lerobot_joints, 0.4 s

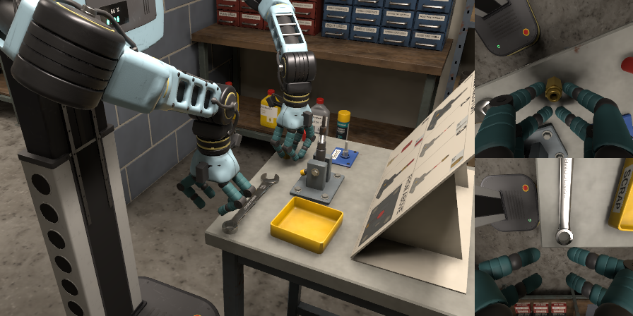R joints 88 29 -122 115 72 -61 93, 344 -85 56, 0 0 -100, 100 -3 0, 29, tips 19 -23 109, 19 23 109, -19 23 109, -19 -23 109. L joints 53 59 -87 110 -119 70 122, 384 237 21, 0 0 -100, 41 91 0, 22, tips 18 19 131, 19 -19 131, -19 -9 128, -19 10 128. Torso joints 808. Base. Camera 682 -688 575, -38 77 -51, 90 43 -1
{"right_j1.pos": 87.7, "right_j2.pos": 29.4, "right_j3.pos": -122.2, "right_j4.pos": 115.5, "right_j5.pos": 72.0, "right_j6.pos": -61.0, "right_j7.pos": 93.2, "right_grip.pos": 26, "right_thumb_x.pos": 18.6, "right_thumb_y.pos": -22.5, "right_thumb_z.pos": 108.6, "right_index_x.pos": 18.6, "right_index_y.pos": 22.8, "right_index_z.pos": 109.2, "right_middle_x.pos": -18.6, "right_middle_y.pos": 22.5, "right_middle_z.pos": 109.3, "right_ring_x.pos": -18.6, "right_ring_y.pos": -22.6, "right_ring_z.pos": 108.8, "left_j1.pos": 53.3, "left_j2.pos": 58.9, "left_j3.pos": -87.3, "left_j4.pos": 110.2, "left_j5.pos": -118.6, "left_j6.pos": 70.3, "left_j7.pos": 121.6, "left_grip.pos": 19, "left_thumb_x.pos": 18.4, "left_thumb_y.pos": 18.9, "left_thumb_z.pos": 130.6, "left_index_x.pos": 18.6, "left_index_y.pos": -18.8, "left_index_z.pos": 131.1, "left_middle_x.pos": -18.6, "left_middle_y.pos": -9.0, "left_middle_z.pos": 127.9, "left_ring_x.pos": -18.6, "left_ring_y.pos": 10.0, "left_ring_z.pos": 127.7, "t1.pos": 808.0, "forward.pos": 0.0, "left.pos": 0.0, "turn_left.pos": 0.0}

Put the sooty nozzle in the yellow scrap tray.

{"right_j1.pos": 87.7, "right_j2.pos": 29.4, "right_j3.pos": -122.2, "right_j4.pos": 115.5, "right_j5.pos": 71.9, "right_j6.pos": -61.0, "right_j7.pos": 93.3, "right_grip.pos": 26, "right_thumb_x.pos": 18.6, "right_thumb_y.pos": -23.3, "right_thumb_z.pos": 108.5, "right_index_x.pos": 18.6, "right_index_y.pos": 23.4, "right_index_z.pos": 108.9, "right_middle_x.pos": -18.6, "right_middle_y.pos": 23.0, "right_middle_z.pos": 108.7, "right_ring_x.pos": -18.6, "right_ring_y.pos": -22.5, "right_ring_z.pos": 108.9, "left_j1.pos": 57.2, "left_j2.pos": 61.8, "left_j3.pos": -84.1, "left_j4.pos": 116.2, "left_j5.pos": -114.3, "left_j6.pos": 76.4, "left_j7.pos": 122.2, "left_grip.pos": 25, "left_thumb_x.pos": 18.4, "left_thumb_y.pos": 21.9, "left_thumb_z.pos": 131.6, "left_index_x.pos": 18.6, "left_index_y.pos": -21.9, "left_index_z.pos": 131.2, "left_middle_x.pos": -18.6, "left_middle_y.pos": -21.0, "left_middle_z.pos": 131.3, "left_ring_x.pos": -18.6, "left_ring_y.pos": 21.0, "left_ring_z.pos": 131.1, "t1.pos": 808.0, "forward.pos": 0.1, "left.pos": -0.1, "turn_left.pos": 0.0}
